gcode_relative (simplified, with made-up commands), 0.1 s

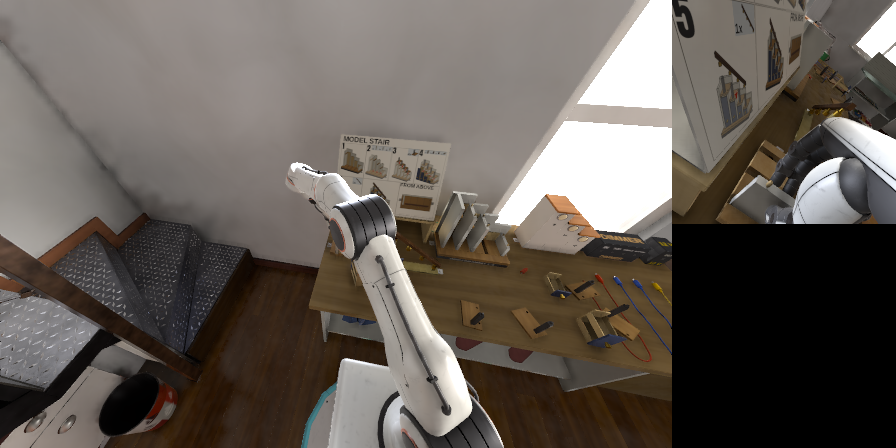R 648 269 108, 1 0 -100, 0 -100 0, 21, tips 21 44 176, 34 87 178, 9 85 178, -14 57 94, -30 55 84. Base. Camera 22 173 793, 69 12 -71, 18 -98 0

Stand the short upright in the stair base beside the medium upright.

G91 G1 X0.1 Y0.1 Z-0.9 A0.0 B0.0 C0.0 S12.2
M100 (thumb) 0.0 1.1 0.0
M100 (index) 0.0 -1.3 0.0
M100 (middle) 0.0 -1.6 0.0
